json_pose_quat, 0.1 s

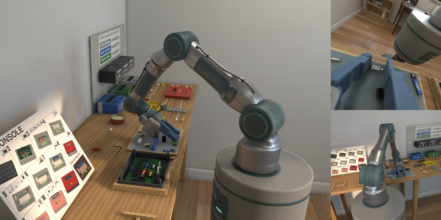R 237 -368 22, -73 35 -58, 38 92 9, 36. Base. Camera 590 947 660, -21 -91 -35, -98 21 4
{"arm": {"position": [0.237, -0.368, 0.022], "rotation": [0.438, -0.152, -0.877, -0.125], "gripper": 0.036}, "base": [0.000, 0.000, 0.000]}

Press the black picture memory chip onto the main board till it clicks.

{"arm": {"position": [0.236, -0.369, 0.019], "rotation": [0.437, -0.152, -0.878, -0.124]}}
